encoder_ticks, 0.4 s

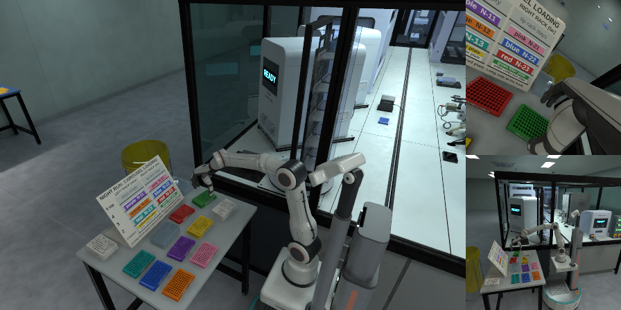R joints 14 11 98 -8 39 -13, 690 -129 85, 0 0 -100, 98 -21 0, 94, tips 21 9 177, 34 124 178, 9 124 178, -14 57 94, -31 55 85. Torso joints 365. Base. Camera -73 867 1094, 42 -74 -53, -87 -49 -1
2205,2177,3162,1955,2490,1900,94,21,9,177,34,124,178,9,124,178,-14,57,94,-31,55,85,365,0,0,2048

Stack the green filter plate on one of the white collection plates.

2205,2178,3174,1958,2478,1903,94,22,9,177,33,124,178,9,123,178,-14,58,94,-30,55,85,365,0,0,2048
